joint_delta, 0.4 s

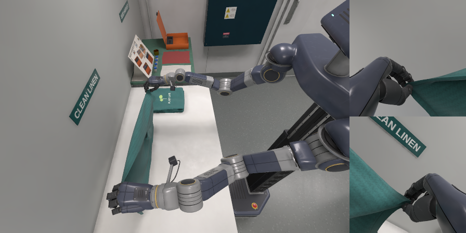R joints 36 47 -33 63 35 -33 -11, 743 -355 332, 57 0 -82, 82 -1 57, 0, tips 17 45 122, 20 61 126, 4 59 125, -13 53 122, -28 55 109. L joints -4 57 31 75 11 -54 -35, 744 309 485, 67 0 -74, -74 1 -67, 0, tips 15 -48 121, 23 -58 125, 4 -57 124, -13 -52 122, -28 -54 110. Torso joints 743. Base. Camera 539 427 1030, 4 -62 -78, -100 1 -5

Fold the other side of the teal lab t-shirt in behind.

R567386480599500482454500t502523488i500481493m500491496l500500500 L469387534628528452493501t504481490i497517493m500505498l500500500 B500500500
